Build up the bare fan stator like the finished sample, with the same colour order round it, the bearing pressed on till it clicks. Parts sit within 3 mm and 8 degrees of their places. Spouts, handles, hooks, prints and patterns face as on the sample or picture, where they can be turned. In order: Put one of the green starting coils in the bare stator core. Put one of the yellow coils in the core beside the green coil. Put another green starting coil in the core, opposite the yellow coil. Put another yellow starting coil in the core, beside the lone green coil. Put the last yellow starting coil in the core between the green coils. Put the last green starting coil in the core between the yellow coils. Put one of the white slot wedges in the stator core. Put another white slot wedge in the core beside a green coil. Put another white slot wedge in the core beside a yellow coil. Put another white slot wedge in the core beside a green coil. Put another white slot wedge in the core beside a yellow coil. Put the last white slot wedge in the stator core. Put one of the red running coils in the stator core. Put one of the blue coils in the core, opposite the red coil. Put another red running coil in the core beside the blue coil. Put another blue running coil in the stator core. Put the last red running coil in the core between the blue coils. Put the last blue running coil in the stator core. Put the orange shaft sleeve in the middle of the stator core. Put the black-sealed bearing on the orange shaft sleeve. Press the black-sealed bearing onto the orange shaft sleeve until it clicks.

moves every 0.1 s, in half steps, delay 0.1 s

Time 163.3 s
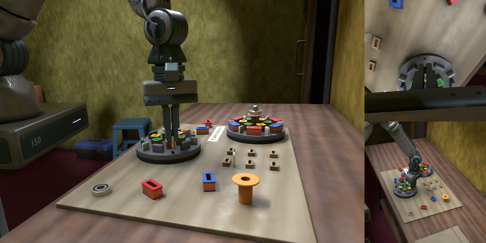C515 R494548386500600500402500479004e445421410

hold
hold
R500502500
R500508500
R500512500
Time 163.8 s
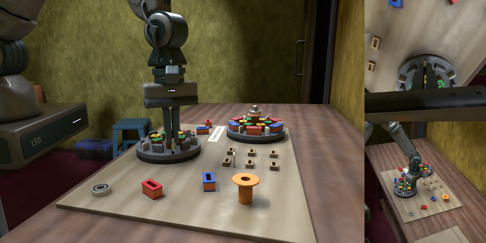C515 R494549386500600500402500479004e446421410

R499514499
R499512499
R500510500
R501510499
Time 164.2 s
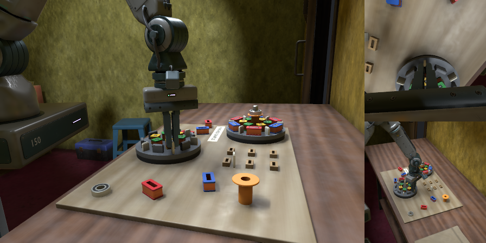C515 R494551386500600501402500479004e447422410

hold
hold
hold
R500506497
R500510497
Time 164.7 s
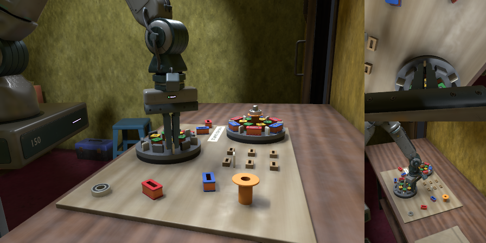C515 R494552386500600501402500479004e447423410

R500512497
R501512499
R501510499
hold
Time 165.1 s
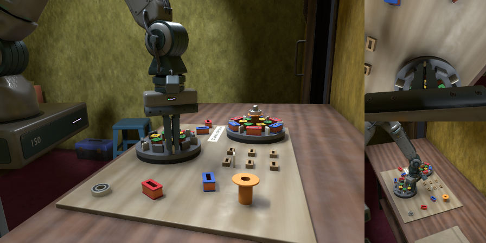C515 R494553386500600500402500479004e448423409

hold
R501500499
hold
hold
hold
R500500500500500500500
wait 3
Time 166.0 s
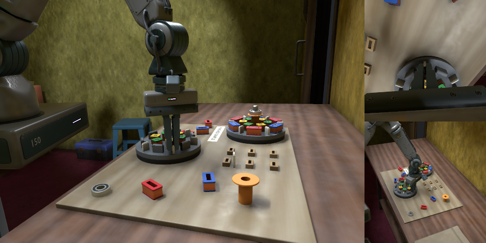C515 R494553386500600501402500479004e448423409

R500500500500500500510
R500500500500500500509
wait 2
R500498500
R500494500
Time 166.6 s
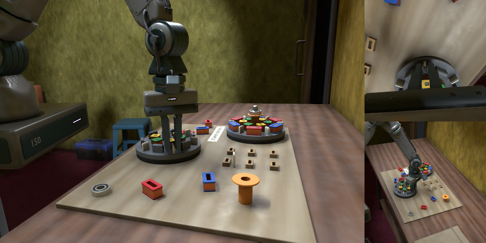C515 R494553386500600501402500479013e448423409

R500486497
R503468497
R509456498499504499500
R522460494499508499500
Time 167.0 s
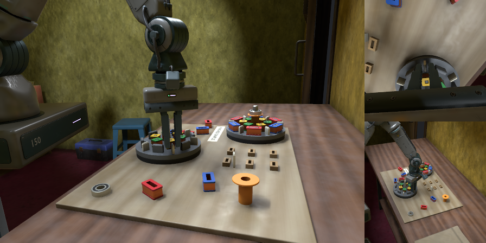C515 R494548386500600501402500479013e445420411

R539476486500514500506
R562492479501518501500
R579500474500522500500
R591508472500524500500
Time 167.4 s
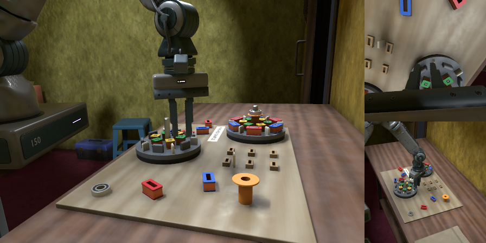C515 R504544382500600500401500490019e449424411

R591514472500524500500
R582522475500524500500
R566522478499520499500
R546516485499516499500
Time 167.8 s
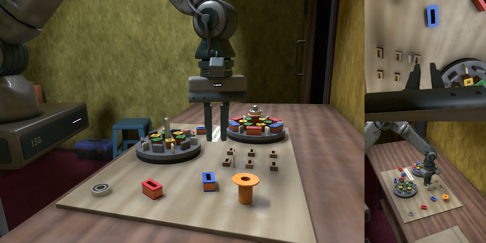C515 R521547377499600500400499507019e461436409

R529510490499510499500
R513504496
hold
hold
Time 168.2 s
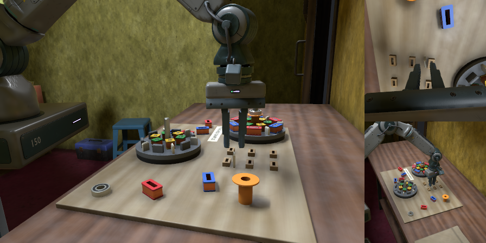C515 R526549375500600500401500513019e463439409

hold
R500508500500502500500
R500518500
R500526500
R500526500
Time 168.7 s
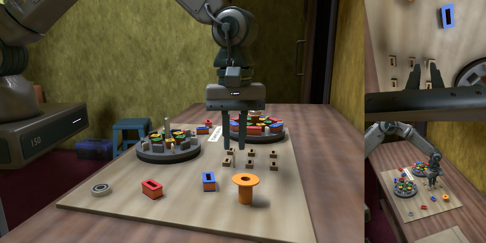C515 R526551375500600500401500514019e464441409

R499522499
R499518499
R500510500
hold
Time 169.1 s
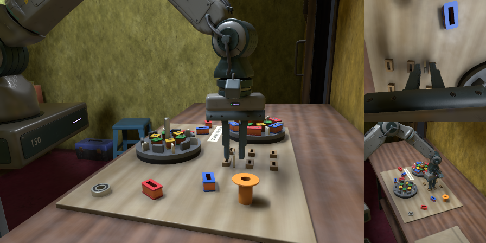C515 R526555375500600500401500514019e465443408

hold
R500498500500500500481
hold
hold
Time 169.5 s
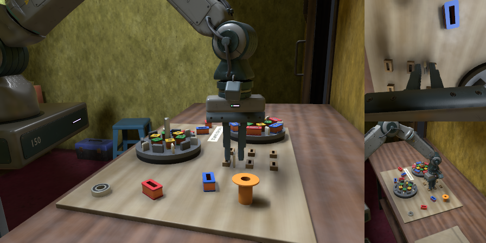C515 R526555375500600500401500514004e465443408

hold
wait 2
R499492501
R497478503
R490456507500492500500
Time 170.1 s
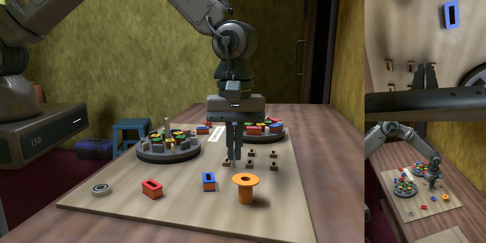C515 R526554375500600500401500514004e465441409

R481440512500484500500
R466426520500474500500
R455418527501466501500
R444418534501462501500
